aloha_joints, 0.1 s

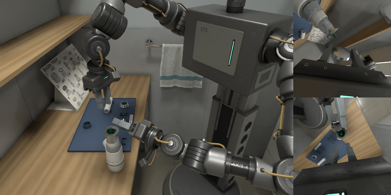R joints 122 1 -129 79 -58 38 -125, 589 -82 317, 0 0 -100, 92 39 0, 26. L joints 47 32 -70 103 -4 2 1, 564 -24 247, 38 -92 0, 55 23 81, 55. Torso joints 812. Base. Camera 815 502 729, -48 -69 -54, -81 58 -2
[0.826, 0.557, -1.220, 1.791, -0.074, 0.033, 0.014, 0.50, 2.137, 0.018, -2.254, 1.384, -1.006, 0.669, -2.174, 0.24, 0.812, 0.000, 0.000, 0.000]

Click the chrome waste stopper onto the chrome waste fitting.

[0.866, 0.569, -1.293, 1.789, -0.017, 0.035, -0.456, 0.41, 2.138, 0.016, -2.259, 1.380, -1.002, 0.675, -2.192, 0.24, 0.812, 0.000, 0.000, 0.000]
